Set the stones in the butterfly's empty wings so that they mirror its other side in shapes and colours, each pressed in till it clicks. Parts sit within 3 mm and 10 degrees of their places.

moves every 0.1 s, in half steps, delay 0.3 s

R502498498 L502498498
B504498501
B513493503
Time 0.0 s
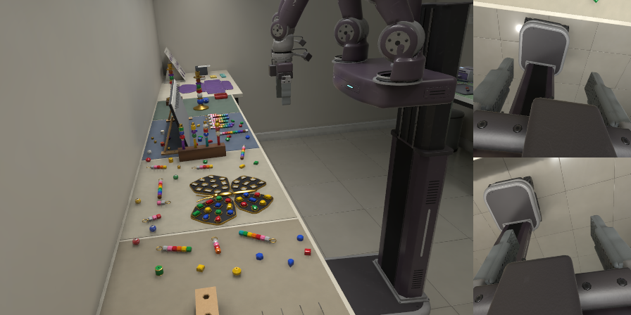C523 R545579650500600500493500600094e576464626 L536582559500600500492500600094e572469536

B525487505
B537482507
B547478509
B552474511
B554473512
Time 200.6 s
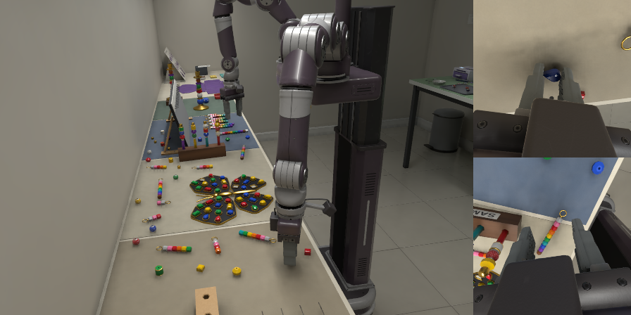C523 R490617635500600500583500555050e492490634 L525647430500600500522500598023e536526455

L426482594500480500500
L426486600500478500500
L429488602502474500500
L431490604504472500500
L433494606504472498500
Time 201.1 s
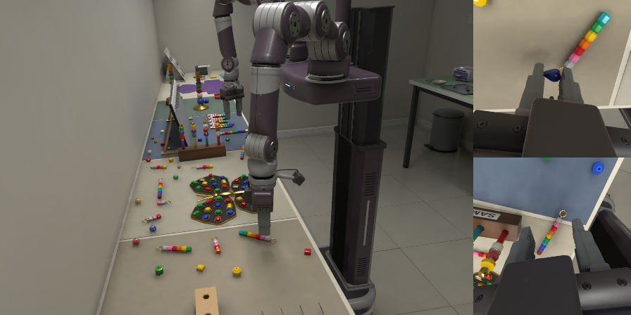C523 R489617635500600500583500555050e492490634 L509638450500600499508501600023e523514465

L435496606502470498500
L437496608500468500500
L439498611500468500500
L441500611500468502500
L443502611500470504500
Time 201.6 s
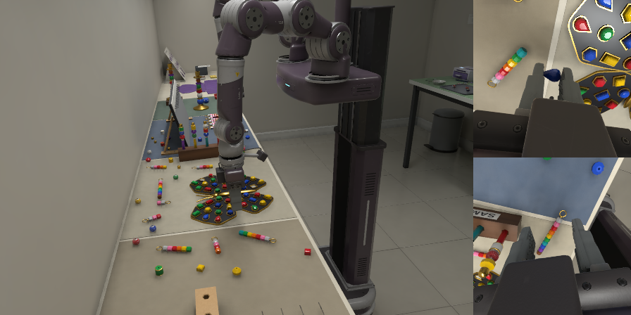C523 R489617635500600500583500555050e492490634 L491636478502600500481500598023e505511485

L445504613500470504500
L447506615500470502500
L451508615502472502500
L453510617502474502500
L455510615502476502500
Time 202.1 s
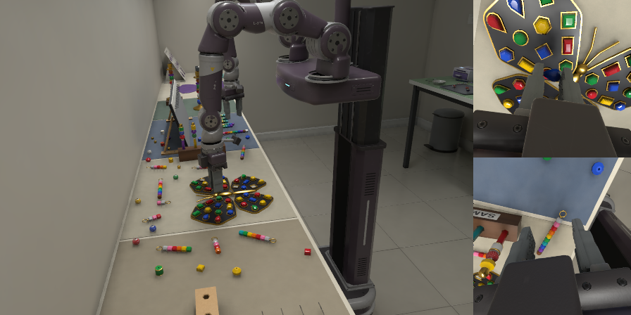C523 R490617635500600500584500555050e492490634 L475637508501600499454501589023e493511509

L459512615502478502500
L465514605502482502500
L472514589502488502500
L480518564502492502500
L491526530
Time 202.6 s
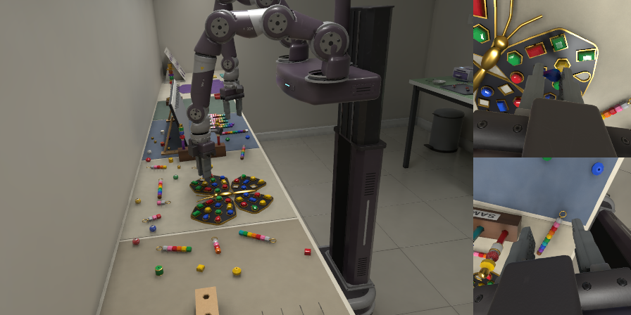C523 R489617635500600500584500555050e492490634 L463640539500600499435501576023e489516534

L498524508
L500510500502500500500
L500500500
hold
hold
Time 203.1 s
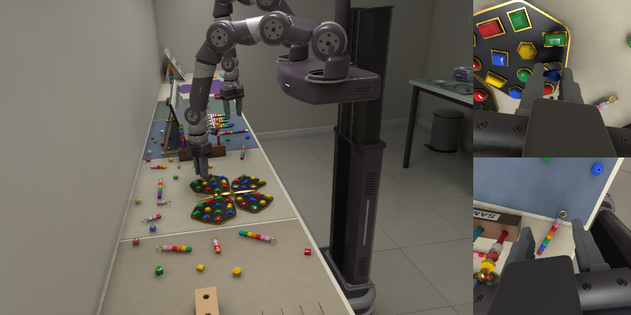C523 R489617635500600500584500555050e492490634 L460645550500600500432500573023e489524544

hold
hold
L502500496
hold
hold
hold
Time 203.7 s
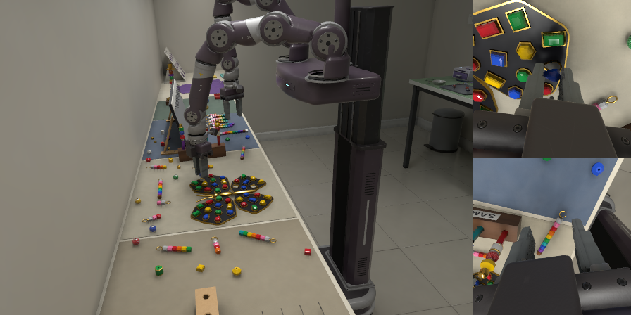C523 R489617635500600500584500555050e492490634 L459645550500600500432500573023e489525544

L502504498
L502512498
L502514500
L500512500
L500508500
L502506498
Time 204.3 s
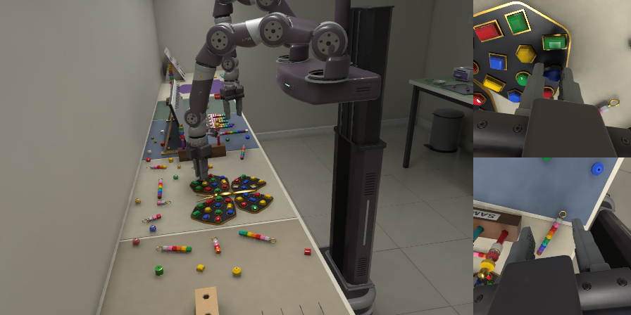C523 R489617635500600500584500555050e492490634 L460647550500600500432500573023e489526544

hold
hold
L502502498500500500506
hold
hold
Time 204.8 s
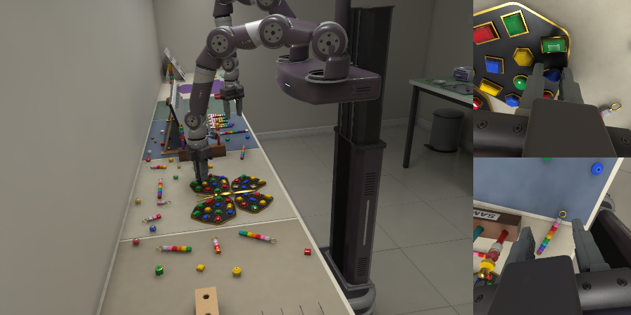C523 R490617635500600500584500555050e492490634 L459649550500600500432500573023e489528544

hold
L502490500
L504480500
L496478506
L484488520
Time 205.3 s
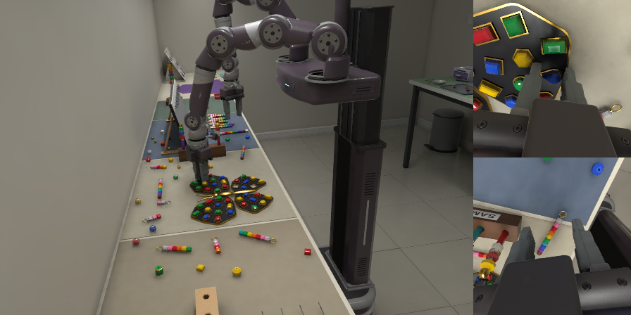C523 R489617635500600500583500555050e492490634 L459649550500600500432500573029e489529544

L479496523
L490504512
L498512504
L500522500
L504526498
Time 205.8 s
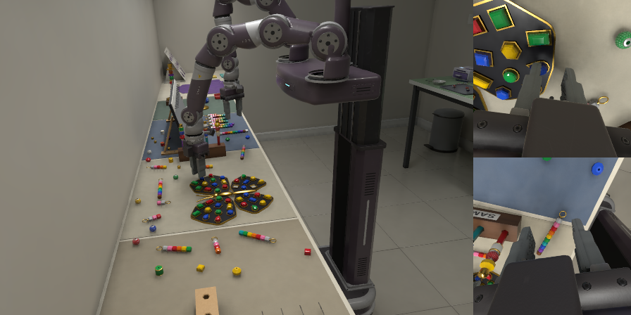C523 R489617635500600500584500555050e492490634 L456647553500600500432500573029e489527546

hold
L504518498
L504506498
L504500498
L504498500
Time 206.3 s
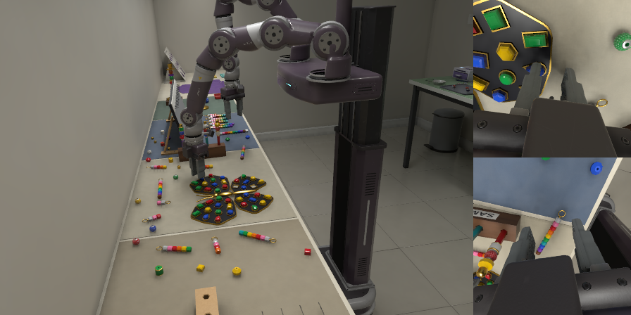C523 R490617635500600500583500555050e491490634 L456648554500600499432501573029e489530546

hold
hold
hold
hold
L502480496
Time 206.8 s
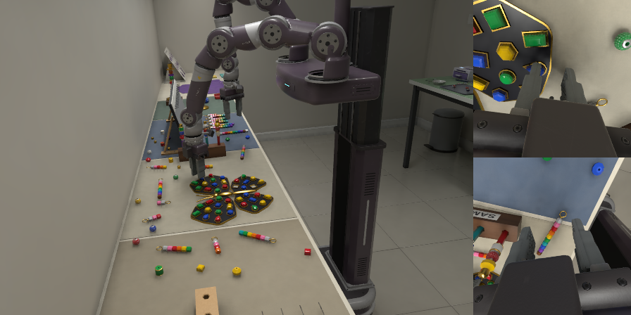C523 R489617635500600500584500555050e492490634 L456648554500600500432500573028e489529546

L506464490
L519460458500498500500
L536468423500494500500
L547476399500490500500
L555484389500488500500
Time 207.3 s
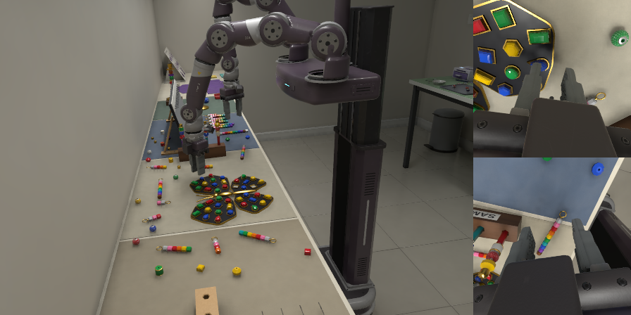C523 R489617635500600500584500555050e492490634 L457643552500600500432500573029e489525545

L557486389500486500500
L561488389500484498500
L563490392500482496500
L565492392500482494500
L569494394500482492500
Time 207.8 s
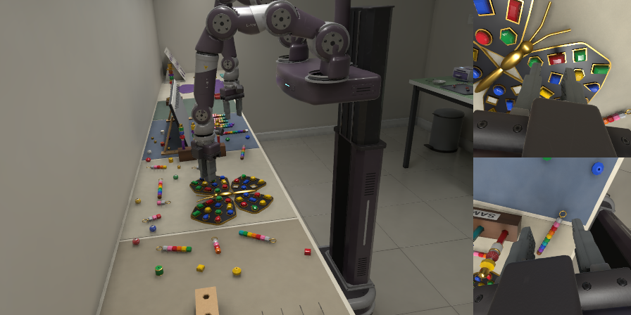C523 R489617635500600500583500555050e492490634 L469637525499600501424499565029e490514527

L571494396500480492500
L573496398502480492500
Re502500500 L574498400502480494500e538498403
L575500400502480496500
L576504402502480498500
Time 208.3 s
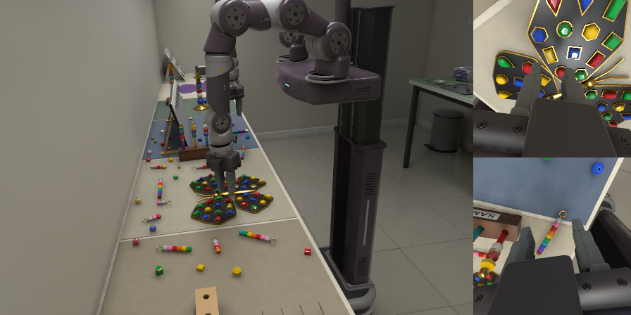C523 R489617635500600500583500555050e492490634 L487636496504600503414502551029e497510502

L578506404500482500500
L580504404498482502500
L582504406496482504500
L582506408494484504500
L582508408494486504500
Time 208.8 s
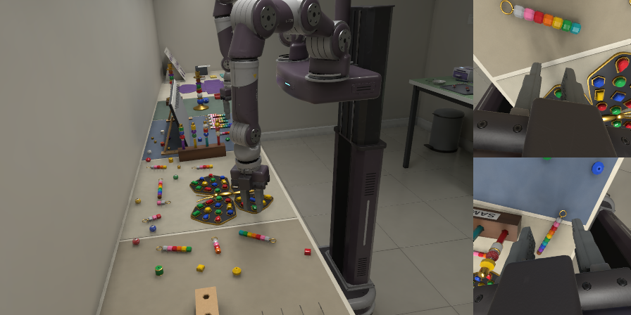C523 R490617635500600500584500555050e492490634 L507636469505600506406502535029e511510477

L580506412492488504500
L574506426492490502500
L561508441494492500500
L539514463
L518518482498498500500
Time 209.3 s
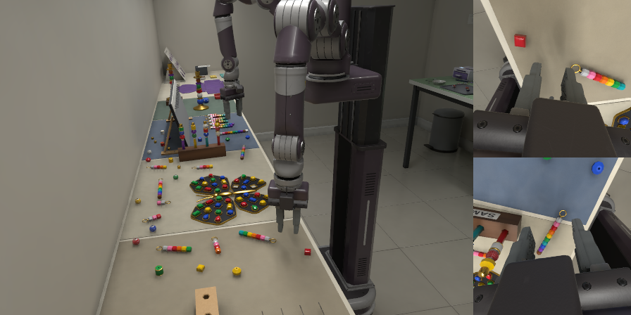C523 R490617635500600500584500555050e492490634 L528638445500600502403499522029e533513460

L508512494
L504504500
hold
hold
hold
